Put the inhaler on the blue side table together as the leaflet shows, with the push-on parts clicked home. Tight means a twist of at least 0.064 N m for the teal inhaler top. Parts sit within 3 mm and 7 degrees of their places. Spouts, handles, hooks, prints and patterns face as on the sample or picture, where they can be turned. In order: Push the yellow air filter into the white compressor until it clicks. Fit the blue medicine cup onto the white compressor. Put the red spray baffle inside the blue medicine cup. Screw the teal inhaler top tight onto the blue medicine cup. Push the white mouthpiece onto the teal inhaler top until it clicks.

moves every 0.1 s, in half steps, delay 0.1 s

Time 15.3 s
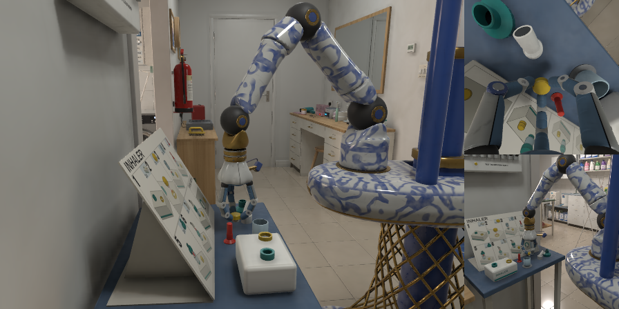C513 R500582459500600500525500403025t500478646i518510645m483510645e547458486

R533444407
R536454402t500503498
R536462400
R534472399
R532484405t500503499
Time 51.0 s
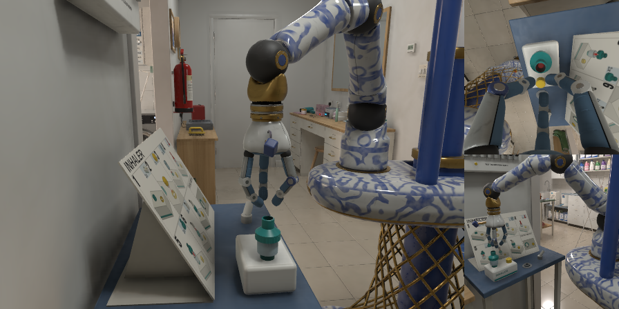C513 R513550406500600500412500547026t500479646i520505646m484514646e571458455

R493502592500404500500m490502501
R496510586500404500500i503505500
R494514580500404500500
R494518580500402500500t500499500
R495520576500404500500
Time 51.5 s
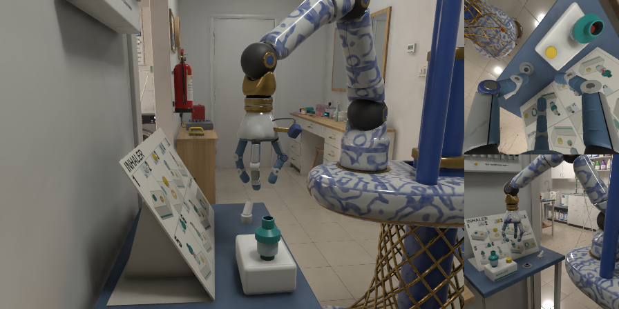C513 R511551431500600500408500460050t500467647i529516646m471517647e570448472

R495524576500404500500
R495528576500404500500
R495532578500404500500
R494536580500404500500
R494542582500404500500
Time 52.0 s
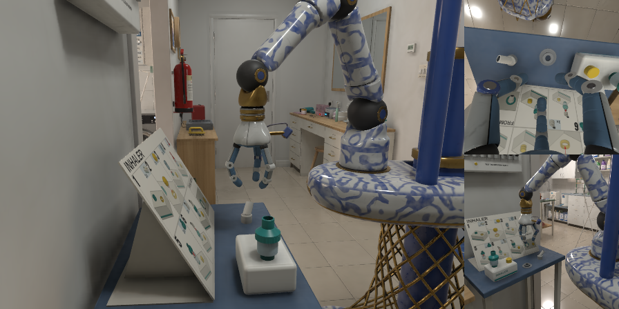C513 R510558452500600499476499403051t500466647i529517646m471517647e567446483

R494552584500410500500
R495560578500420502500
R497556556500442502500e468514514
R498544530502464500500e473514503
R499524512502482500500
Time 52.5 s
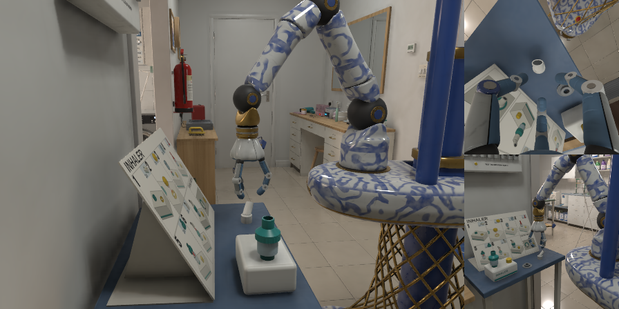C513 R508573473500600499551499414051t500466647i529517646m471517647e558448492

hold
hold
hold
R500520498t500503500i498499500m503498500
R500542498t500509500i493496500m508495500
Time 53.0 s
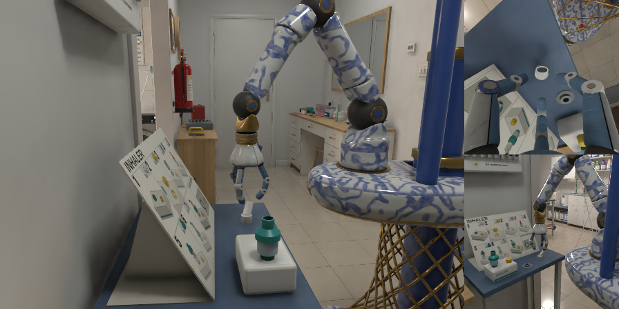C513 R508576474500600500557500418051t500466647i529517646m471517647e556450492

R498552498t500512500i490494500m510494500
R500552498t500505500i491495500m505497500
R500540500t500505500i496498500m505497500
R500526500t500502500m503498499
R500512500t500506498i496498498m507496497
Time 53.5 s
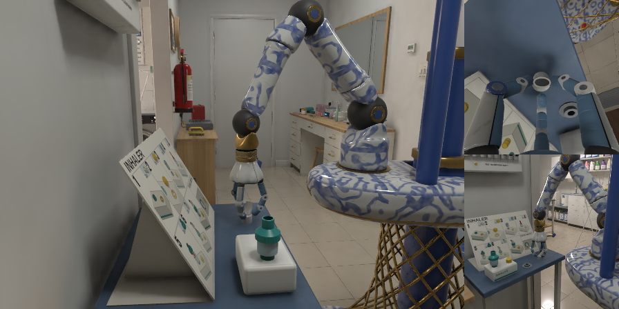C513 R508588474501600500557500418030t500476647i520511646m480512647e548456489

R500504500t500508497i491495496m510494495
Rt500509496i489493495m511494495
hold
Rm510494496
hold
R500496498t500507497i492495496m509494496
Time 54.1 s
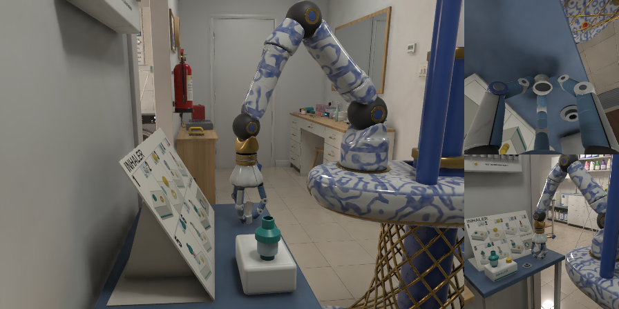C513 R508590474500600500557500418026t500479646i519511646m482511646e547457489

R501480490500504500500t500506498i493495497m508495497
R503462474500508500500i493496497m507496497
R505448446500518500500i494496497
R505438422500526500500t500506498m506496497
R505436406500534500500t500505498
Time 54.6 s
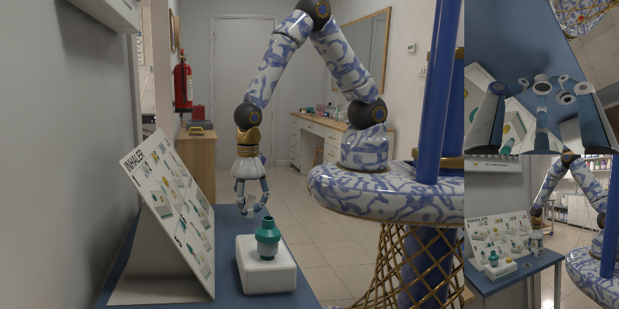C513 R508581465500600500549500413027t500479646i519511646m482511646e552453487

R506438402500540500500
R506440398500544500500
R509440396500548498500e530498453
R507444396500548498500
R507446392498548500500i494497498m506497498
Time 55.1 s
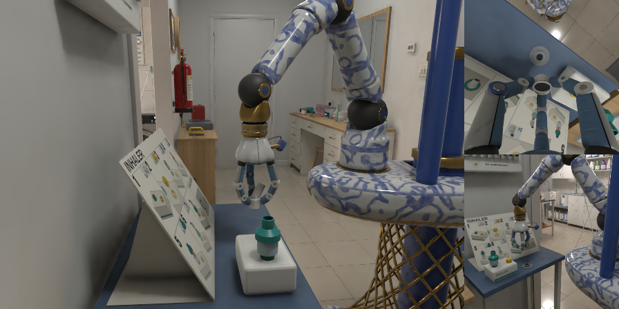C513 R511563437500600501510501400027t500478646i519511646m482511646e562450475

R507448394498546500500
R507450394500544500500
R507458396500538500500
R506466400498530500500
R505482424498520500500
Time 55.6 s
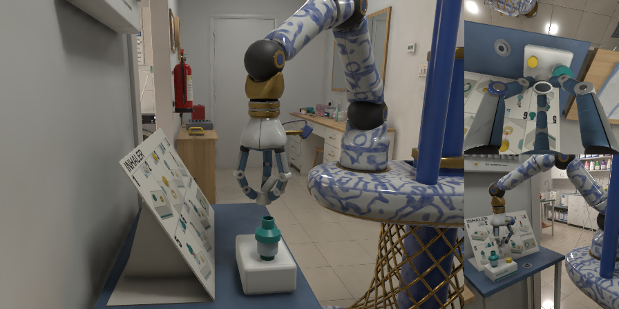C513 R513550407500600500470500405027t500478646i519511646m482511646e566455463

R504500450498512500500
R501504474
hold
hold
hold
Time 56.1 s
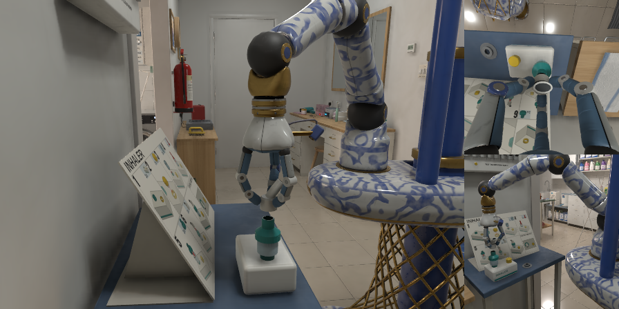C513 R514549398500600500463500407027t500478646i519511646m482511646e565460456

R498516502500500502500
R498528502
R500526500
R500518500
R500512500
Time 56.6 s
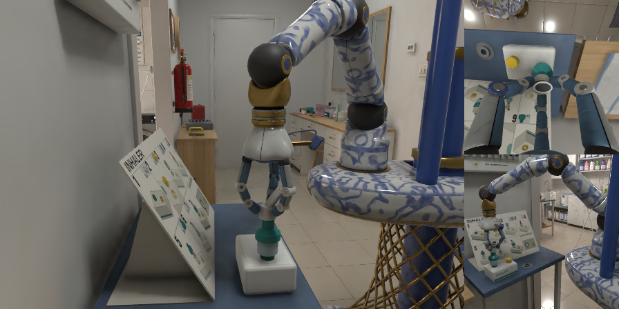C513 R513554398500600500463499407027t500478646i519511646m482511646e564461455

R500510500
hold
R500506502
hold
hold
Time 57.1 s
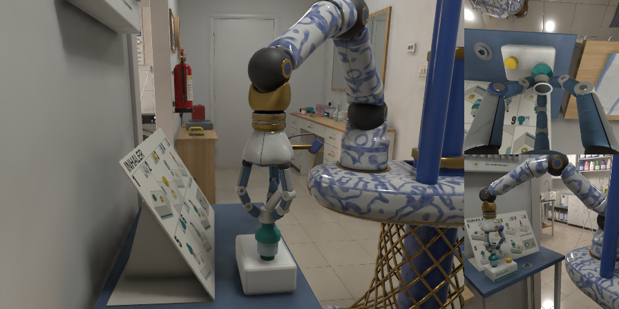C513 R513556398499600499463499407027t500479646i519512646m482511646e564462455

R500510500t501508497i490493495m510494495
R500518500t501521489i475484483m526485483
R500524502t500534478i461477466m539477465
R500528502t500539471i456475456m544474455
R498536500t501539471i457475457
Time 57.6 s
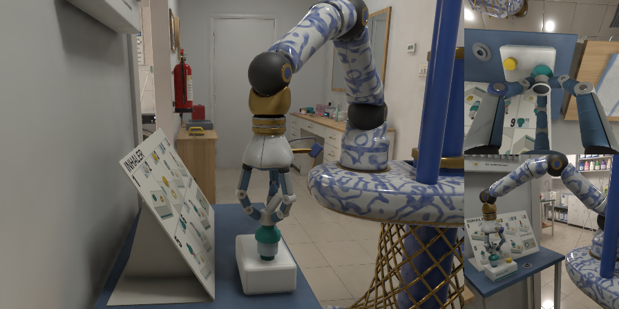C513 R513558398499600499463499407024t500480645i518510644m484510645e563462454

R498542500i457475458m543474455
R498538500m543474456
R498536500
hold
hold
R498524500
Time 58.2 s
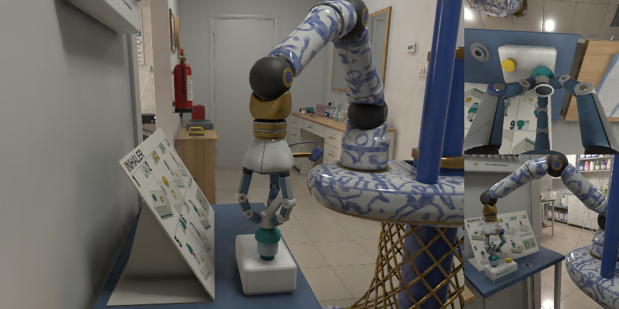C513 R514559398499600499463498407023t500481644i518512643m484511644e563463454

R498514500
R498506500e507502495
R498500500e507500495
R498500500500500500500e502500498
hold
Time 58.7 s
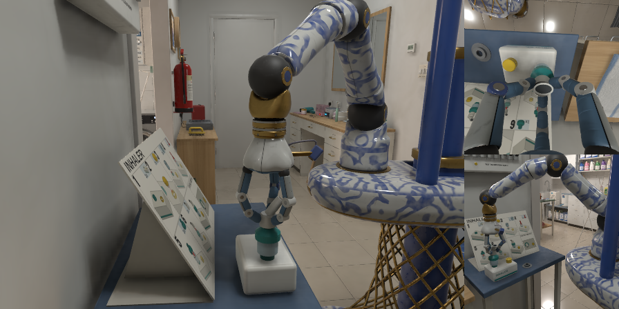C513 R513559398499600500463499407023t500481644i518511644m484511644e564463453

R498500500
hold
Rt500530481i464478471m536478470
Rt500511495i485491493m514491493
R498498500t500499500i500500501m500500501
Rt500499500i500501500m499501500
R500494502t500499499i501501499
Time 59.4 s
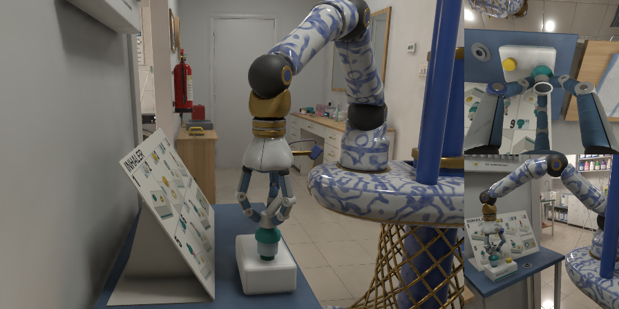C513 R513558398499600499463499407027t500478645i520512646m483512645e564463454

R500474502t500499499m499501499
R500452502t500495500i504502500m494503500
R505438507t500487502i511506501m487506501
R511430511t500486502i513507502m486506502
R518412518t500489501i509505501
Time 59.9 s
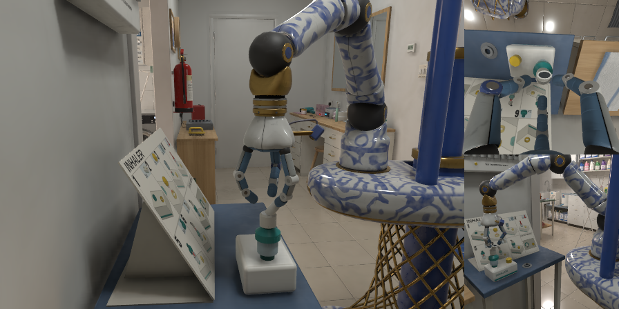C513 R514547399499600499463499407045t500469646i527516646m475516646e566459456

R521404527502500498500m494502501
R519420526m497501500
R516448520i501500500
R509476509
R504492502
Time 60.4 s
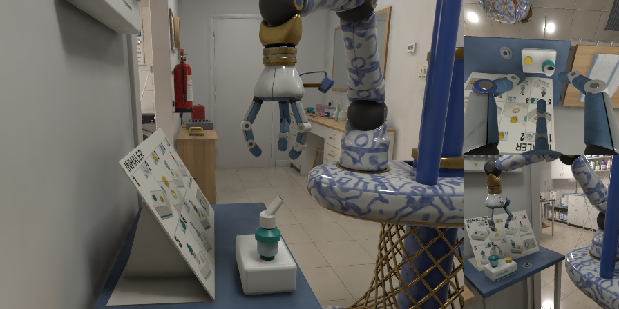C513 R519527405500600500463499407061t500461646i533519646m467519647e572451465

hold
hold
hold
hold
hold
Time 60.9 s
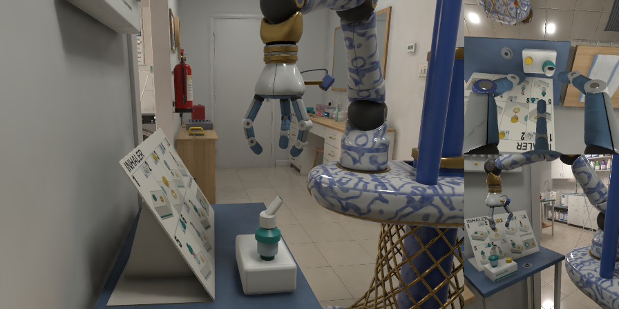C513 R519527405500600500463500407061t500461646i533519646m466519647e572451465

hold
hold
hold
hold
hold
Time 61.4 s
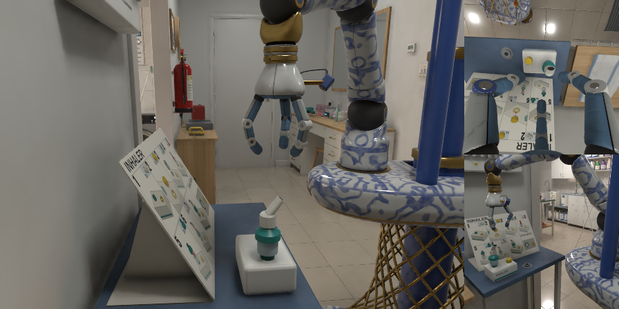C513 R519527405500600500463500407061t500461646i533519646m466519647e572451465

done
